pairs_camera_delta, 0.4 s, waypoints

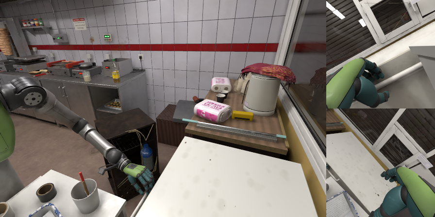R -377 -89 195, 4 90 44, 99 3 -16, 96, tips 15 -12 123, 21 106 124, 4 106 125, -13 107 122, -28 104 102. L -81 366 732, 48 87 -7, -69 43 59, 35, tips 15 -23 124, 21 -70 125, 6 -76 125, -12 -75 121, -27 -73 109. Camera 1459, -4 -90 -44

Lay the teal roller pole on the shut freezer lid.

R: position x=+0 y=+0 z=+0 rotation rx=+0.0 ry=-0.1 rz=+0.0 | L: position x=-23 y=-74 z=+16 rotation rx=-0.6 ry=-5.8 rz=-2.2 grip=-2 thumb thumb_x=+0 thumb_y=+0 thumb_z=+0 index index_x=+0 index_y=+0 index_z=+0 middle middle_x=-2 middle_y=+5 middle_z=+0 ring ring_x=+0 ring_y=+3 ring_z=+0 little little_x=+0 little_y=+0 little_z=+0
